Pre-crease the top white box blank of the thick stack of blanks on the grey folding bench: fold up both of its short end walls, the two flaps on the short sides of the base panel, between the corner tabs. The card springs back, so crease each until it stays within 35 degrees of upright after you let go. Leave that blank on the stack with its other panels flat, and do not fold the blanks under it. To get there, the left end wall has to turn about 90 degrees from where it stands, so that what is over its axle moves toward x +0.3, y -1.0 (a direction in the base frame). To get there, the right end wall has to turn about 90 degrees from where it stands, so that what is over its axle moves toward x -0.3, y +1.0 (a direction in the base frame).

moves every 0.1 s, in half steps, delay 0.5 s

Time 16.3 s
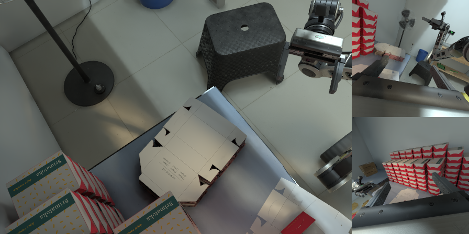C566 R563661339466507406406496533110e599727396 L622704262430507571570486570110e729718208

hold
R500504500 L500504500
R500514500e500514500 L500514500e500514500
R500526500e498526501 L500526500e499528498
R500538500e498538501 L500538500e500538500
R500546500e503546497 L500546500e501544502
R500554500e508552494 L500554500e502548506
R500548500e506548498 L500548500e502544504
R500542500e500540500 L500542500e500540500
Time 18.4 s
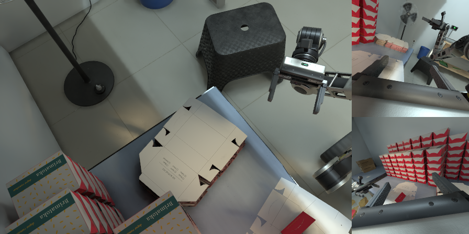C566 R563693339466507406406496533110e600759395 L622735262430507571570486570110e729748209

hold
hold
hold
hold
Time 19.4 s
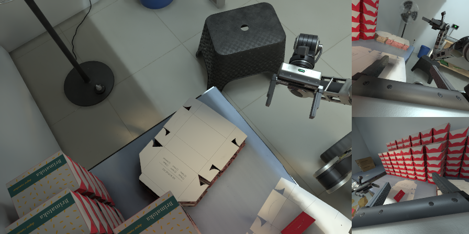C566 R563699339466507406406496533110e599765396 L622741262430507571570486570110e729755208

R459516463509496485500e477476503
R452524457513498484500e477470507
R448532454514500481500e477466507
R445540456516502480500e477464507
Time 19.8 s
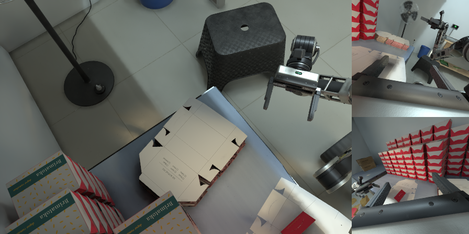C566 R560699336469510405405500531110e596762397 L622741262430507571570486570110e729755208

R439552458520506481500e478462509
R437562463523510482500
R435570475525512481500
R436578488525514483500
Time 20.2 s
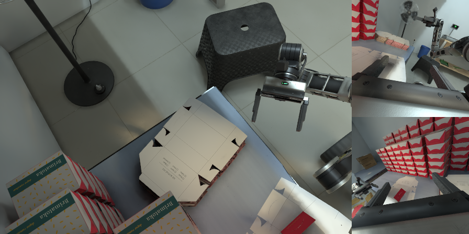C566 R550703327473521406405508529110e591755398 L622741262430507571570486570110e729755208

R438582498526516485500e490460513
R441582509526518485500e494460516
R444578521525518487500e495462515
R451572529524518490500e496468512
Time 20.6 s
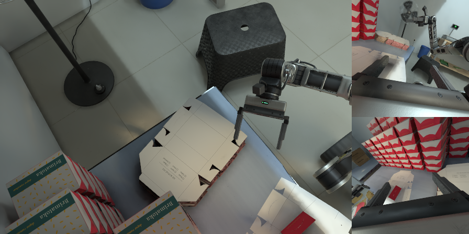C566 R537715319473539412408517535110e586747400 L622741262430507571570486570110e729755208

R457562533521516493500e498474510
R466554534517514495500e499478509
R474542530514512496500e501482508
R481528523512508497500e500486504
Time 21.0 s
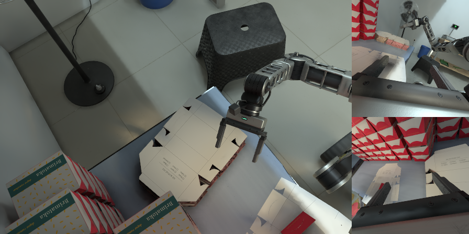C566 R524733319470559425415520550110e584739403 L622741262430507571570486570110e729755208

R490516513506504498500
R496506506502502499500
hold
hold
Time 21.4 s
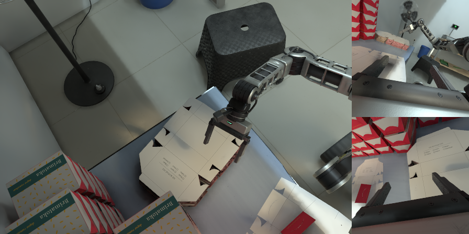C566 R515746326466571438423516561110e584734405 L622741262430507571570486570110e729755208

hold
R502530499500500500497
R503558501
R501552502
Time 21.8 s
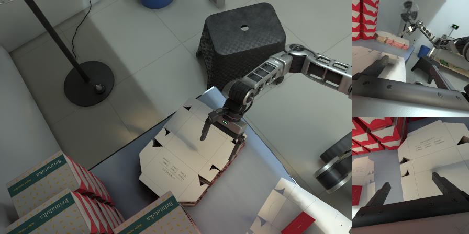C566 R513749329465574442425514564110e584733405 L622741262430507571570486570110e729755208

R499528503
R500516500
R500512500
hold
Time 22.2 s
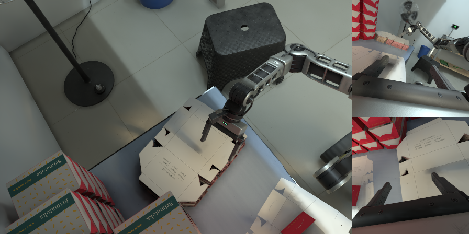C566 R514755329465574442425514564107e586734406 L622741262430507571570486570110e729755208

hold
R500502500
hold
R502500499
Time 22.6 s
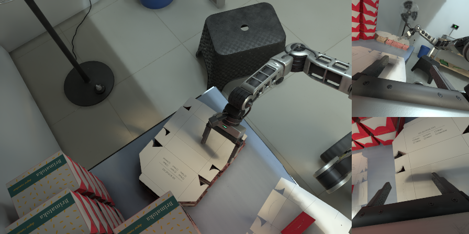C566 R514759329464573442425514564107e587735407 L622741262430507571570486570110e729755208

hold
R505502496
R506502493
R508502494
R511502495
R511502495
R509502496
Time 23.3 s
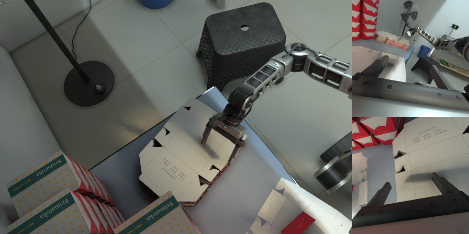C566 R514759329464573442425514564107e587734407 L622741262430507571570486570110e729755208

R509502496
R509502496
hold
R504502498
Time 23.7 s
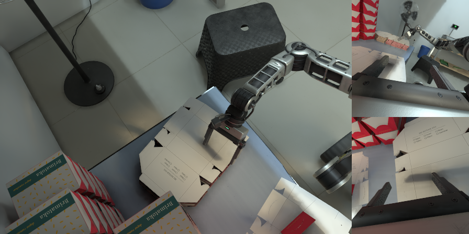C566 R516759328464573443425513564107e587734408 L622741262430507571570486570110e729755208

hold
hold
R497504499508502510500
R497510499517502519500
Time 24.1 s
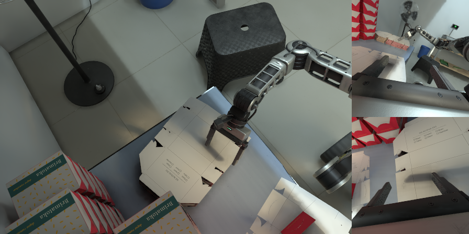C566 R517759327464574443425513564107e588733408 L622741262430507571570486570110e729755208

R497514499522500526500
R498518501522500526497
R498522501517500521500
R498522501512500512497
R498520501506500504500
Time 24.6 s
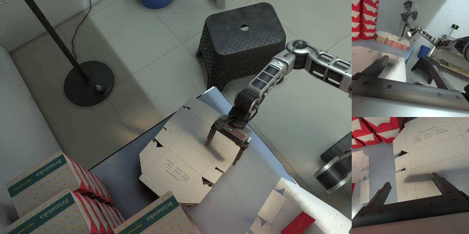C566 R517760327460574446425507565107e588732409 L622741262430507571570486570110e729755208

R498516501501500497497
R497510503493500488500
R497504503484500478500
R495500504480500472500
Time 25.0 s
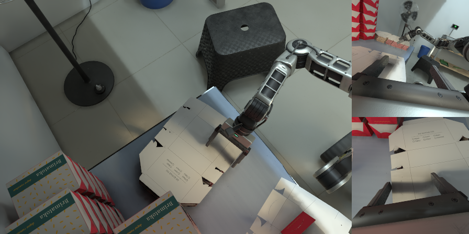C566 R517763327447573457426484565102e588732409 L622741262430507571570486570110e729755208

R495498504476500469500
R496498506475500467497
R494498507476500469496
R494500507480500472500
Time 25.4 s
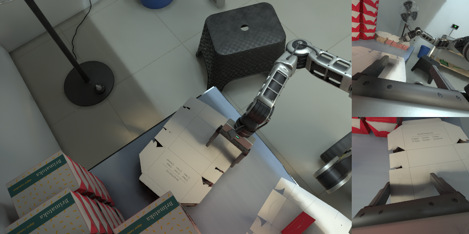C566 R517763327448573456425486565100e588732409 L622741262430507571570486570110e729755208

R495502504484500476497
R493504505484500478500
R495504504485500480497
R493506505488500481500
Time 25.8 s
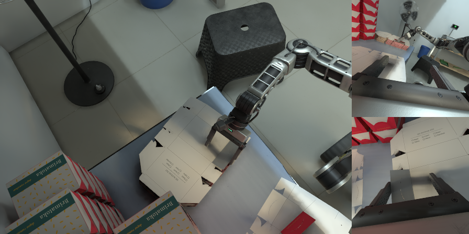C566 R515759328464573441425515564094e588733408 L622741262430507571570486570110e729755208

R495506504488500481497
R495506504489500483500
R497508503489500485497
R497508503489500485500
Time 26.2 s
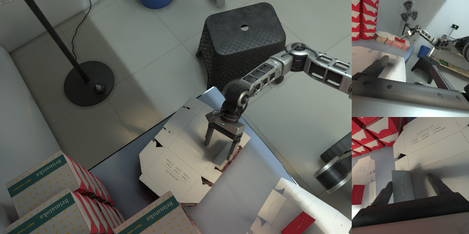C566 R514758329473570434428530562087e586735406 L622741262430507571570486570110e729755208

R497508503490500487497
R497510503493500488500
R498510501495500489497
hold
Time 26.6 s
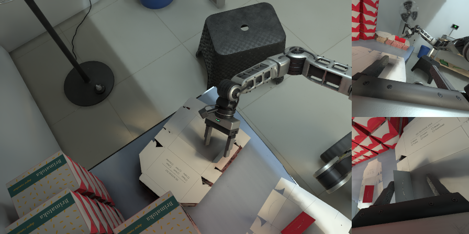C566 R513756330480567428431543559080e585737404 L622741262430507571570486570110e729755208

hold
R505506496506500504500
R508500492514500514473
R510498492517500519500
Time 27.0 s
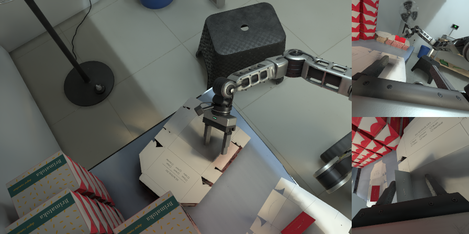C566 R512756331484563424434551556072e584738402 L622741262430507571570486570110e729755208

R507494495515500520500
R504496498509500511500
R500498500
hold
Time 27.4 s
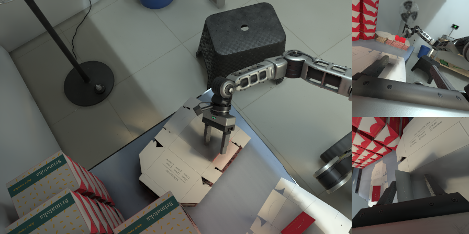C566 R513756331483566426433547558059e585737404 L622741262430507571570486570110e729755208

R500500500500500500460
R500500500500500500460
R500500500500500500475
hold
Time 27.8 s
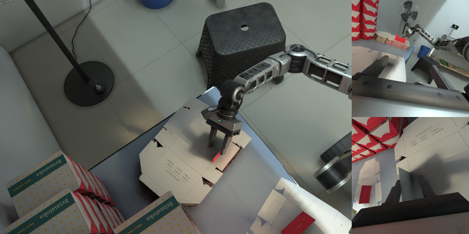C566 R514756330475570433429534562045e586735406 L622741262430507571570486570110e729755208

R498502501
R492502506
R485500511
R478500516
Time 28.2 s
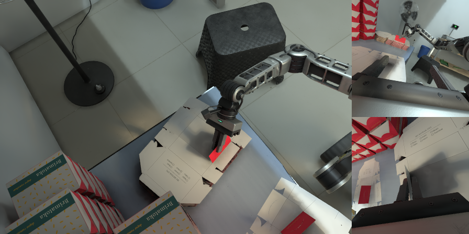C566 R514755330475570433429534562000e586735406 L622741262430507571570486570110e729755208

R475500517500498500500
R481500512
R490500506
R495500504
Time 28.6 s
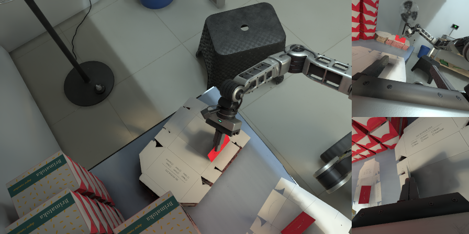C566 R513755331475570433429534562000e585735405 L622741262430507571570486570110e729755208

hold
hold
R500500500500500500540
R500500500500500500540
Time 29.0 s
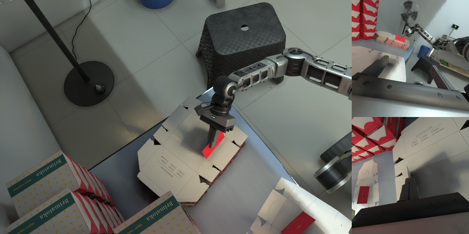C566 R508755334476570432428535561000e583736403 L622741262430507571570486570110e729755208

R500500500500500500539
hold
R500496500500500500506
R500478500
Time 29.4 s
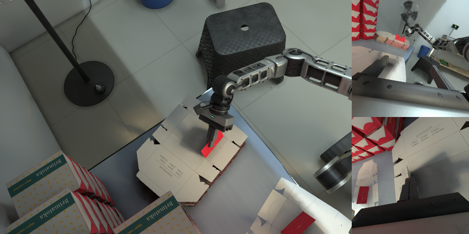C566 R508755334476570432428534561011e583736403 L622741262430507571570486570110e729755208

R496460502503502501508
R482456514503500503500
R467464529504500505513
R446482547505500507500
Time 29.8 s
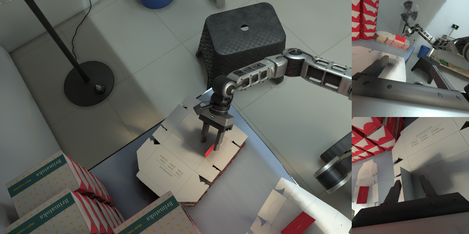C566 R508755334476570432428534561056e583736403 L622741262430507571570486570110e729755208

R431500557506500508512
R424516562508500508500
R427522563508500508510
R433528558508500508500
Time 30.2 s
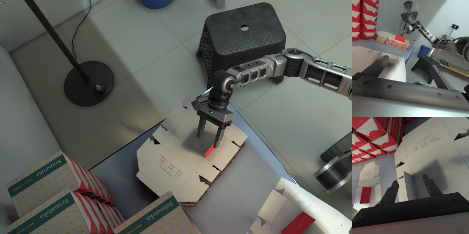C566 R504747337474571434428532562077e580733400 L622741262430507571570486570110e729755208

R439532551508502508507
R450536541506502508500
R463538531505500507500
R481526517504500505500
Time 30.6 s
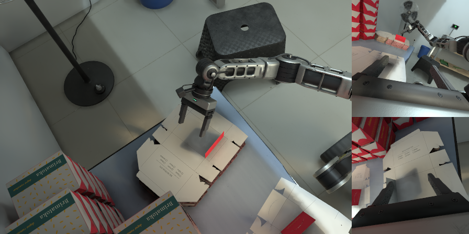C566 R489748350471572437426525563099e574730391 L622741262430507571570486570110e729755208

hold
hold
hold
R501514497
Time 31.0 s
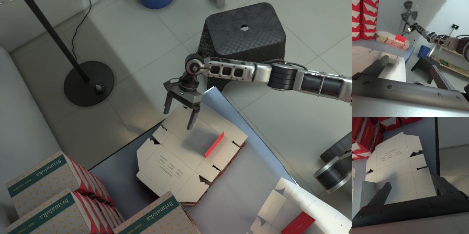C566 R478756359467573440425519563106e567721379 L622741262430507571570486570110e729755208

R504528494
R506530493
R506524493500500500497
R505522496
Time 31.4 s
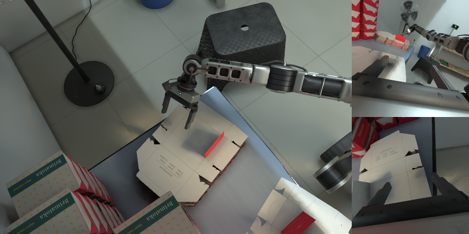C566 R478757360466573440425517564106e567721378 L622741262430507571570486570110e729755208

R505522496500500500497
hold
R503514497504498500497
R503510497511498506500
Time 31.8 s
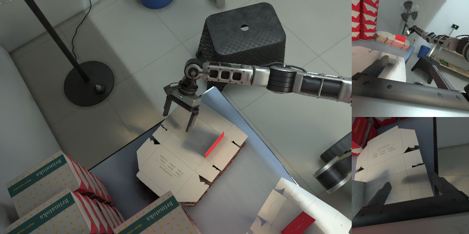C566 R479762358466573441425517564103e569727381 L622741262430507571570486570110e729755208

R504506498518498516500
R506500498523500523500
R507498495526500526500
R506498493526498526500e528516540
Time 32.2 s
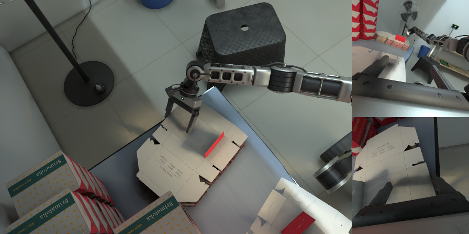C566 R479763358466572440425517564098e570729383 L622741262430507571570486570110e729755208

R506498493525498524497
R508500492524498520500
R508502492521498519500
R508504492518498516497
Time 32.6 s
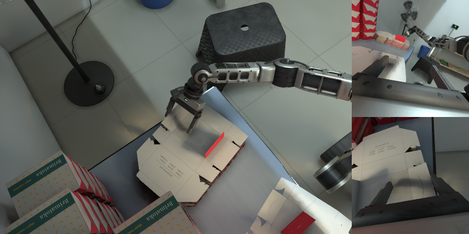C566 R480761358454573450425497566097e576734393 L622741262430507571570486570110e729755208

R508506492515498515500
R507506495514498514497
R506508493514498512500
R505508496513500510497
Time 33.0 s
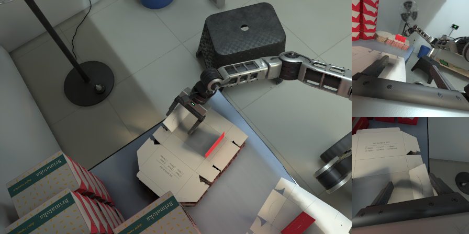C566 R481758357441571461427474563093e580734400 L622741262430507571570486570110e729755208

R507510495513500510500
R505510496513500510497
R505510496512498508500
R505510496509498507497
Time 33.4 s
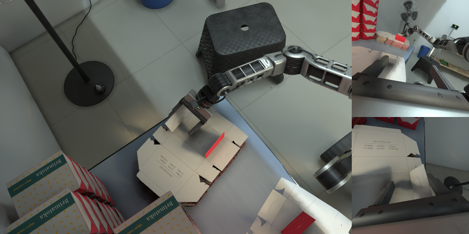C566 R482756356433567467431460560086e583732404 L622741262430507571570486570110e729755208

R505512496508500503500
R504512498504500500500
hold
hold
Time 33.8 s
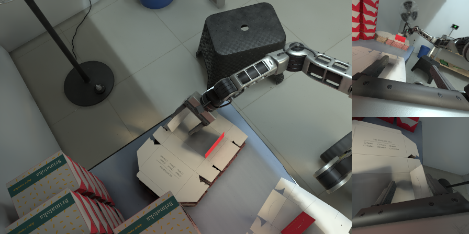C566 R483756355428564472434450557079e584731406 L622741262430507571570486570110e729755208

R497508503495500489500
R492504508488500481471
R492500508484500478500
R494496507483500481500
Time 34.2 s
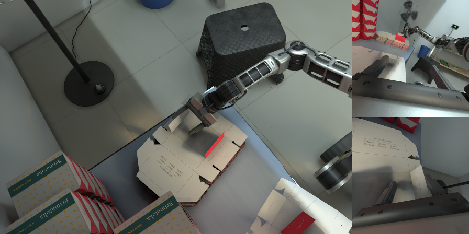C566 R484756354426562474436447555075e585731406 L622741262430507571570486570110e729755208

R497496503488500488500
hold
hold
R500500500502500499460
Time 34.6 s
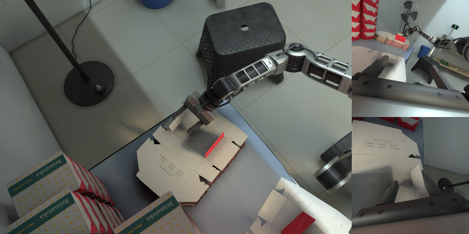C566 R483756355433568469431459559046e583732404 L622741262430507571570486570110e729755208

R500500500500500500460
R500500500500500500460
R500500500500500500487
hold
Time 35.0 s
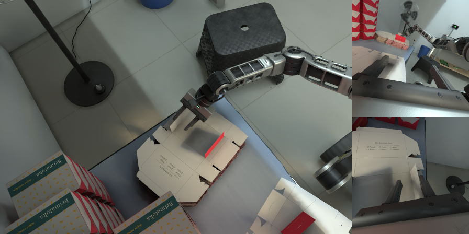C566 R482755356437570465428466561046e582732402 L622741262430507571570486570110e729755208

R510500492
R518498486
R513498490
hold
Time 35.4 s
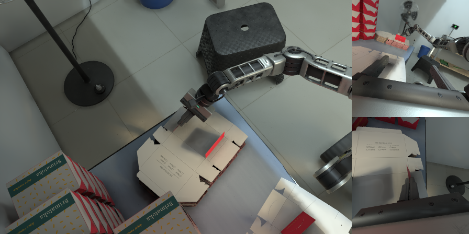C566 R482755356437570465428466561000e582732402 L622741262430507571570486570110e729755208

hold
hold
R500500500500500500540
R500500500500500500540
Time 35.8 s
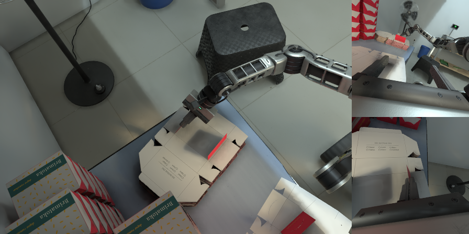C566 R485755354437570465428466561000e583732404 L622741262430507571570486570110e729755208

R500500500500500500536
hold
hold
hold
R500488500500500500506
